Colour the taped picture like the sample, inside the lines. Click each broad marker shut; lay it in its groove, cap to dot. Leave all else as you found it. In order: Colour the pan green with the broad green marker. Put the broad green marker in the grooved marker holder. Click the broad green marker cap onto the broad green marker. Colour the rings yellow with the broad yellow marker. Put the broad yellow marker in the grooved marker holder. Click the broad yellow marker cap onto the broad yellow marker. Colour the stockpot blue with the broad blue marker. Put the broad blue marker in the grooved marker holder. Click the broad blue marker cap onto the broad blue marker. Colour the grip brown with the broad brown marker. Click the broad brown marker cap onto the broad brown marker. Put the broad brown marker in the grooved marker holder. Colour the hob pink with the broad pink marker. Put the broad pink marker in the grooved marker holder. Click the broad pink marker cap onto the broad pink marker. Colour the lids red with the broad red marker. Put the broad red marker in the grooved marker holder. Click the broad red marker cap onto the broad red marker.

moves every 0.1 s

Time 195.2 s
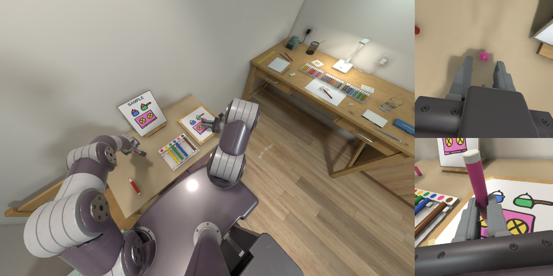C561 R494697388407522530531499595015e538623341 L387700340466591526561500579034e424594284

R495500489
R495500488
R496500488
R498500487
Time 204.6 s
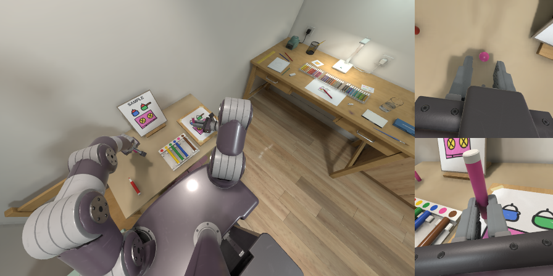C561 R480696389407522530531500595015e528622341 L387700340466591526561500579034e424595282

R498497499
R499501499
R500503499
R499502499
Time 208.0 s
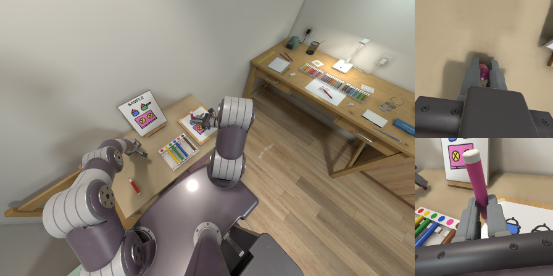C561 R478686389407522530531500595015e527612340 L384712344467591526561500579016e421607286

R497500494488502502500 L503489499501499499500
R494502490476504504500 L508479499503498497500
R492503487469506504500 L524477502509495490500
R491504486466507504500 L540481504515491484500
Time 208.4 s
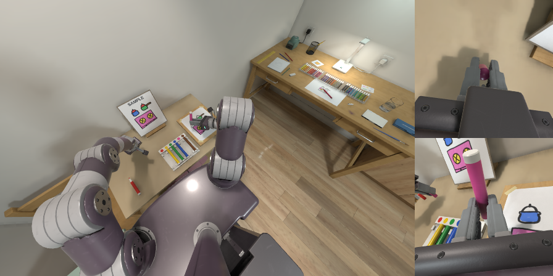C561 R476687385408527528536535586015e526609340 L391704345473591533556487582016e423600285

R490505485465508504500 L550484504517488481500
R490506484465509504500 L554486502518488479500
R490505485466509503500 L554487499519489480500
R490505485466510503500 L554487498522491481500
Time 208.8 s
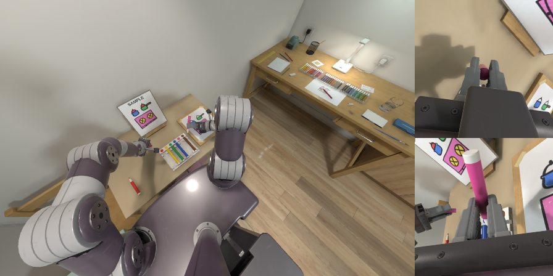C561 R471690379410536524543574551015e523605342 L413698346490584554532452581016e428590282

R491505484465511503500 L554486499527494481500
R491504484465511502500 L553484499530497481500
R490504485466512502500 L552482500529499479500
R490505485466513501500 L551482502526501477500
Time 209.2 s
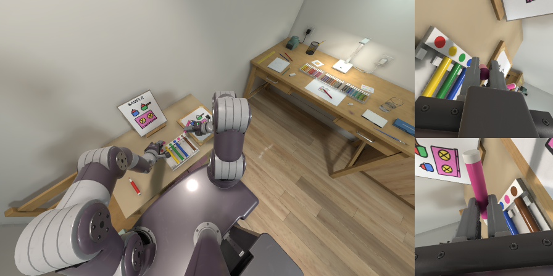C561 R467693373412543519544590499015e519601344 L435692347507556582510418556016e434591280

R491505485467514501500 L547486506520502479500
R491505485468514501500 L539492509513502484500
R492504487471513500500 L522496506507502491500
R493503488475511500500 L508498501
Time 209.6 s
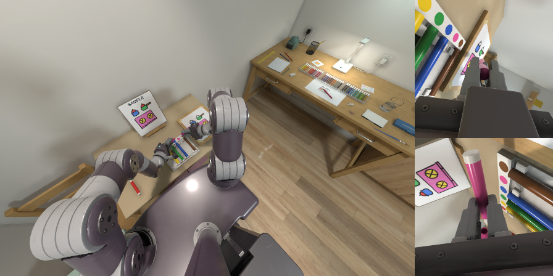C561 R463695367415551515538578451015e514598345 L448689349518540590494409541016e439598281

R496501492486507500500
R498500496
R500499499500500500500
R500499499500500500500
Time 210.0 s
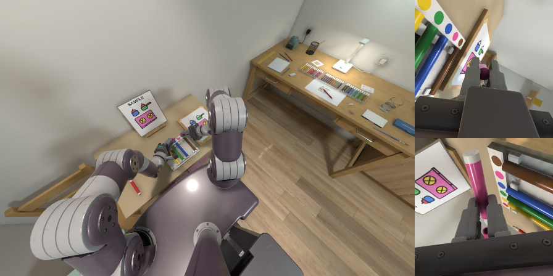C561 R463695366416552514536574443015e513598345 L448689349518540590494409541016e439598281

R500499499 L500500500
L504503501
L508506503
L509506506
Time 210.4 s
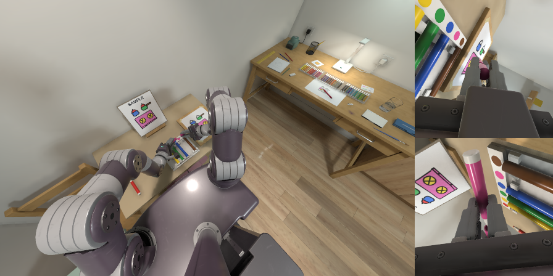C561 R462695366416552514536574443015e513598345 L450691351518540590494409541016e441600282

L509504507
L505501505
hold
hold
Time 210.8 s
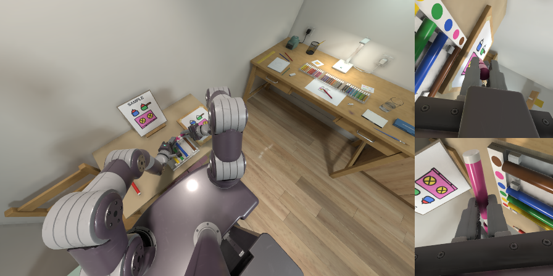C561 R462695366416552514536574443015e513598345 L452692353518540590494409541016e443601283

hold
hold
hold
L504501504
L508503509
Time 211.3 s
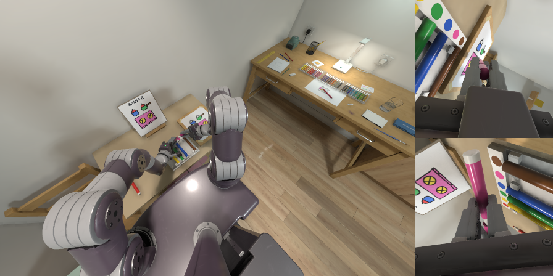C561 R462695366416552514536574443015e513598345 L453692354518540590494409541016e443602284

L509504510
L508503509
L506502507
L506502507
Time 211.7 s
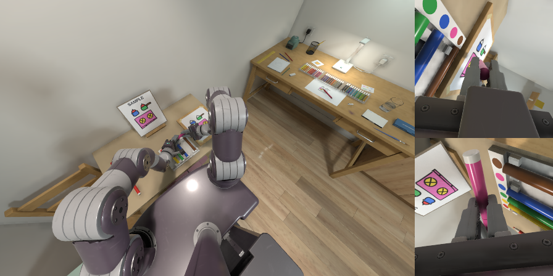C561 R463696367416552515536574443015e513597345 L455694357518540590494409541016e445604285

L508502509
L509503510
hold
hold
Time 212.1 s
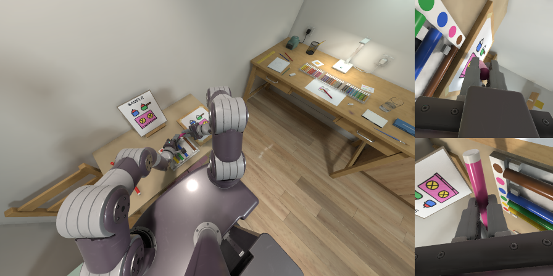C561 R464696368417554517537574444015e513597345 L457694359517539590494409541016e446605286

hold
L502500502
L499498498
R495497492 L497497495
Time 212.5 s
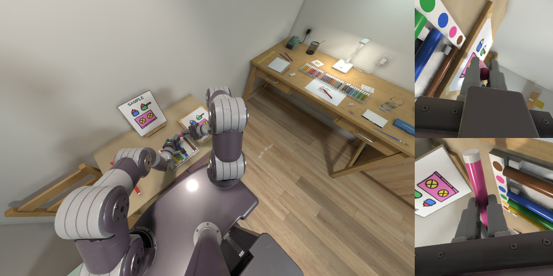C561 R463696367417553516536574443015e513597345 L456694358517540590494409541016e446604285

L496497493
L497497495
hold
L499498497
hold
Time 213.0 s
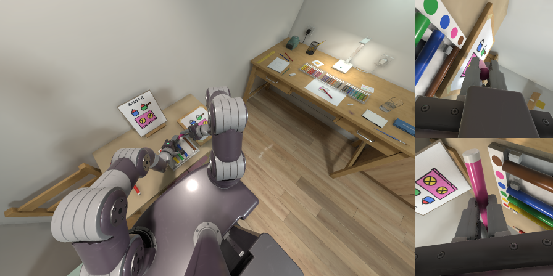C561 R462695366416552515536574443015e512597345 L455693357517540590495409542016e445603285

L499498497501500499518
hold
hold
hold
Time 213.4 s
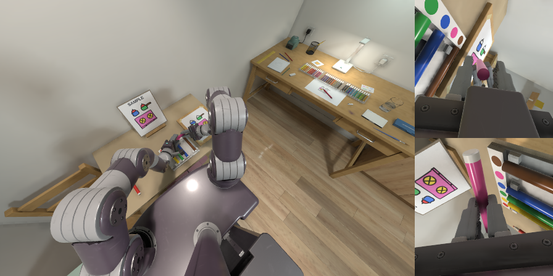C561 R462695366416552514536574443015e513598345 L455693356517540590494409541034e445603285

R501499500 L499499497
R506502507 L498495490
R511505513498502499500 L495492482e496489491
R511505509493507496500e505503503 L491492478497499501500e494485488
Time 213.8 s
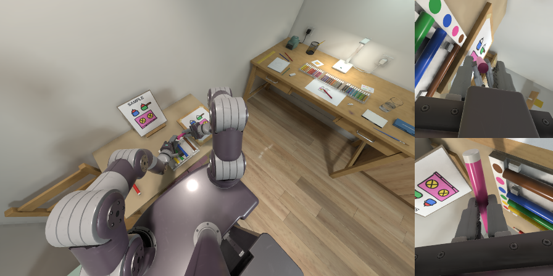C561 R465697369416552514536573442015e515599347 L454692353518540590494409541034e444601283

R507504501487513492500 L483494478493497503500
R503502492482519489500 L467501480484494506500
R501501486479525487500 L452507482475491509500
R500500484478528488500 L445508485470490509500
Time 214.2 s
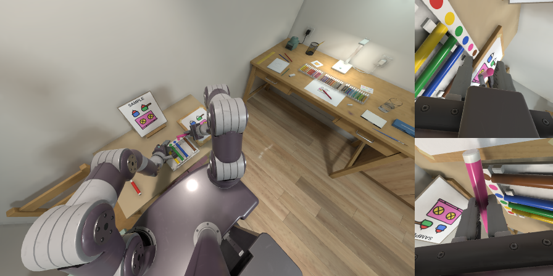C561 R467700368429568521525551418015e510593344 L441694345507560580497420560034e439592280

R500500484479529488500 L444508486470490508500
R501500484480530489500 L445506486473492508500
R500500483482531489500 L445504485477493507500
R500501483483532489500 L445503484479494506500
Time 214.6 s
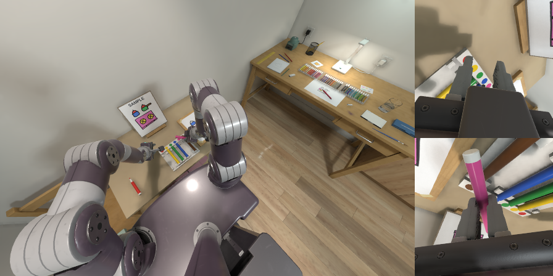C561 R467700361452584525488522403015e498583336 L418697339492585551495448585034e431584280

R499502483483533490500 L445503483479494505500
R499505483484533491500 L445503482478494505500
R500508484485533491500e486498493 L445504482478494505500e477509508
R500511484487531493500e481505492 L445504481481494507500
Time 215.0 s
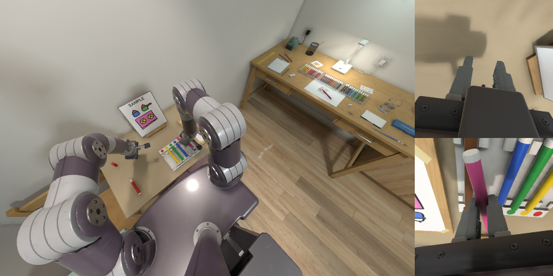C561 R467703354476595520444504417015e489580331 L395699332483596522491477597034e421585284

R500511485491526495500e485507495 L446503480484495511500e490511502
R501507490495515498500 L445502480487496515500
L446501482490497517500
L452502483491498514500
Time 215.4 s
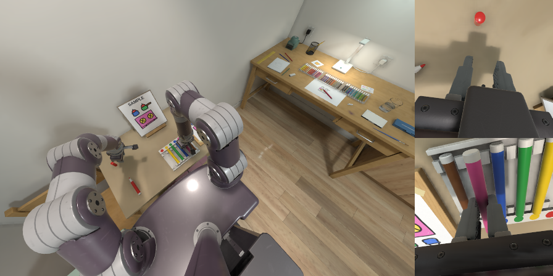C561 R467705350485597516426500433015e485581329 L373700324465594502488494599034e415591284

R500499500500500500500 L461502485493499509500
L477500491496499504500
L492499496
hold
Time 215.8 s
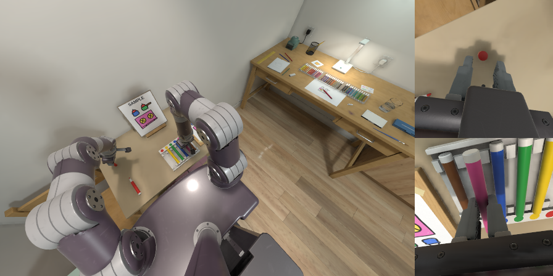C561 R467705350485598516426500433015e485581329 L362700320459591495487500599034e411595284

hold
L500499500
hold
R500503501
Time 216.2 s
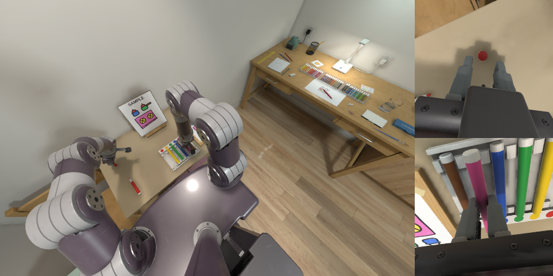C561 R467705350485598516426500433015e485581329 L362700320459591495487500599034e411595284

R500510504
R500513505
R500512503
R500510500
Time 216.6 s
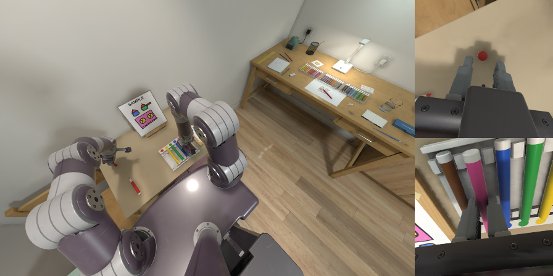C561 R466710352485598516426500433015e484585332 L362700320459591495487500599034e411595284

R501509499501500500500
R501507499
hold
hold
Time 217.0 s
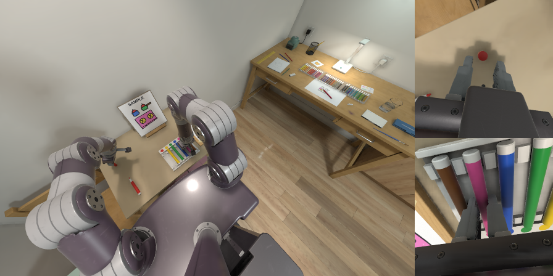C561 R466713352485597517426500433015e483588332 L362700320459591495487500599034e411595284

hold
R500500499500500500510
R500500499500500500508
R500499499
hold
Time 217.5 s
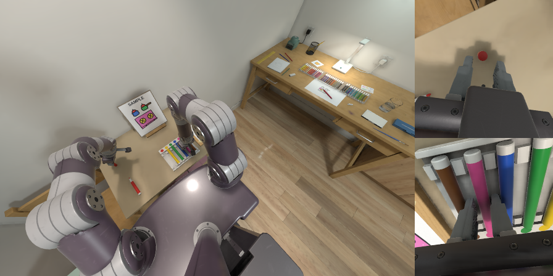C561 R466713352485598517426500433023e483589332 L362700320459591495487500599034e411595284

R501493499 L496496494502498497500
R501483499 L486492485505495492500
R496478495499500500500 L477492478508491487500
R488480487498499499500 L472497473510488484500
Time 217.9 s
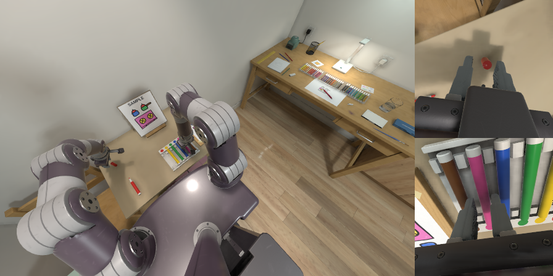C561 R466707351485598516426500433023e483583330 L356698315469595498479495598034e404591279

R478487477496498498500 L472504473510488484500
R469495468494498497500 L475509477509490486500
R464499463494497496511 L484509485507494491500
R463501460495497496500 L494504493504497496500
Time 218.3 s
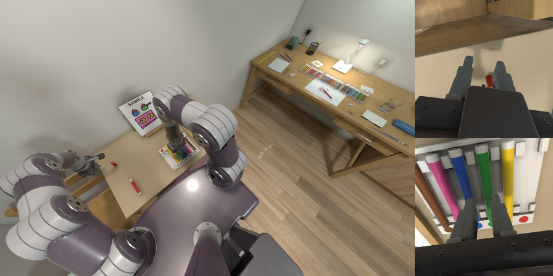C561 R456704342488599510427498431024e475580323 L347701306487599507464489593034e391594271

R464501458497498498500e469502473
R465500457500498499500
R465498457502498500500
R466498457503498501500
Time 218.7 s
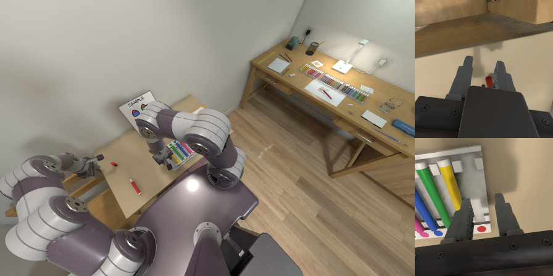C561 R438704322492599508430500429034e467583308 L346702305489599509462488592034e391594270

R467498458503499502500
R467499459504499503500
R466499458504499504500
R466499458503500504500 L501499500
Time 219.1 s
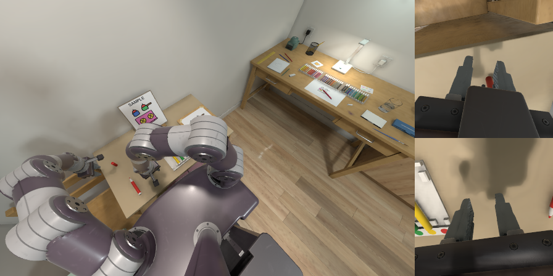C561 R423704305488598514431502428034e465587293 L346702306489599509462488592034e391594271

R466500459503500504500
R464500460503501504500
R465501463502502505500
R468502467502502506500
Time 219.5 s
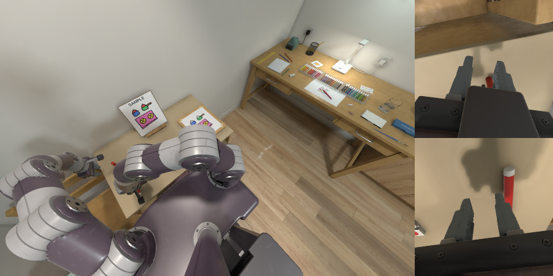C561 R408704288484597519429502429034e460594281 L346702306489599509462488592034e391594271

R478501477502502505500
R490500489
hold
hold
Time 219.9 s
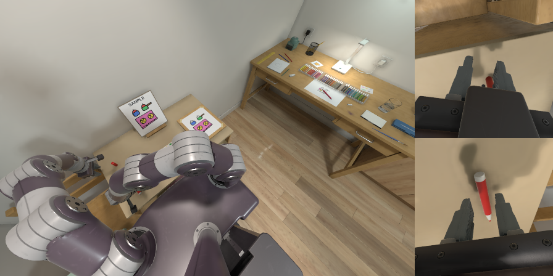C561 R402704282480596522428501431034e459597277 L346702306489599509462488592034e391594271

hold
hold
hold
hold
R502499501
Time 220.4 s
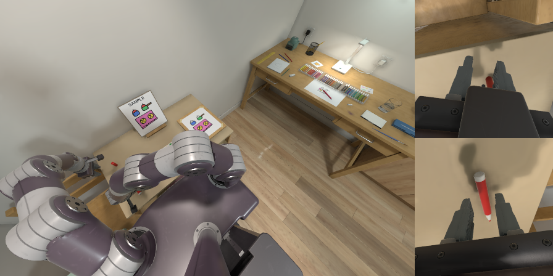C561 R402704282480596521428500431034e459597277 L346702306489599509462488592034e391594271

L502499500
hold
hold
R493506507
R486514515
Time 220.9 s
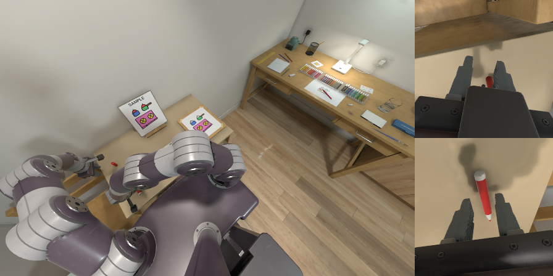C561 R400705283480596521428500431034e458599278 L346702306488599509463488592034e391594271

R485518517
R487517515500501501500
R491515511500501501500
R495513506 L502498499
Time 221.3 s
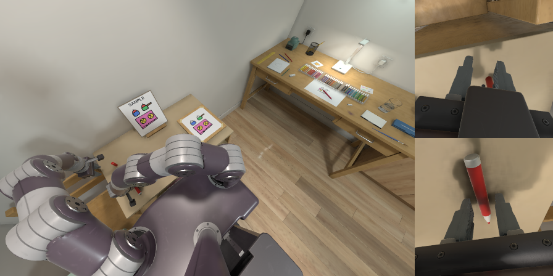C561 R395713289480596521427500431034e454607281 L346702306489599509462488592034e391594271

R499507503
R500502501
hold
R501500500500500500466
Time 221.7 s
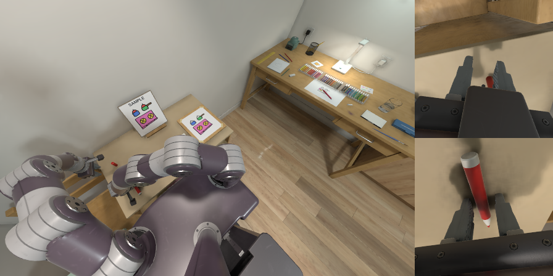C561 R394715290480596521427500431034e453609282 L346702306489599509462488592034e391594271

hold
hold
hold
hold
hold
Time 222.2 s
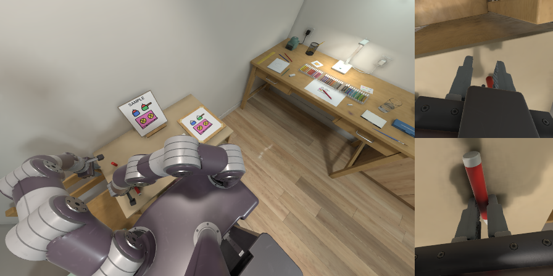C561 R393715290480596521427500431016e453609282 L346702306489599509462488592034e391594271

R504490503499502501500 L511492509496504505500
R507481507498506502500 L521487518492508511500
R515478520494515506500 L528489524490511515500
R523481532490525509500 L531494527489512517500
